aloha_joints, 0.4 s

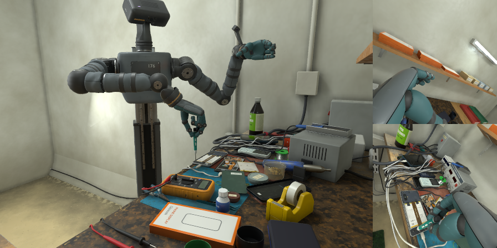R joints 81 12 -89 92 92 -47 -13, 357 152 121, -4 11 -99, 1 99 11, 1, tips 14 38 124, 24 55 126, 6 53 125, -10 43 57, -22 41 52. L joints -27 48 86 132 88 -64 70, 321 387 411, 79 -56 -24, -61 -76 -23, 96, tips 15 12 123, 21 -106 124, 4 -106 125, -13 -107 122, -28 -104 102. Torso joints 688. Camera 1174 -46 342, -96 20 -22, 20 98 -1
[-0.475, 0.831, 1.508, 2.296, 1.531, -1.114, 1.221, 1.00, 0.015, 0.012, 0.123, 0.021, -0.106, 0.124, 0.004, -0.106, 0.125, -0.013, -0.107, 0.122, -0.028, -0.104, 0.102, 1.409, 0.210, -1.557, 1.611, 1.614, -0.826, -0.225, 0.01, 0.014, 0.038, 0.124, 0.024, 0.055, 0.126, 0.006, 0.053, 0.125, -0.010, 0.043, 0.057, -0.022, 0.041, 0.052, 0.688]

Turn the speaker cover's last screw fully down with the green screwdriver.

[-0.475, 0.833, 1.508, 2.294, 1.530, -1.114, 1.222, 1.00, 0.015, 0.012, 0.123, 0.021, -0.106, 0.124, 0.004, -0.106, 0.125, -0.013, -0.107, 0.122, -0.028, -0.104, 0.102, 1.421, 0.217, -1.615, 1.886, 0.927, -0.938, 0.818, 0.00, 0.015, 0.045, 0.122, 0.023, 0.049, 0.124, 0.006, 0.050, 0.124, -0.010, 0.043, 0.056, -0.021, 0.041, 0.052, 0.688]
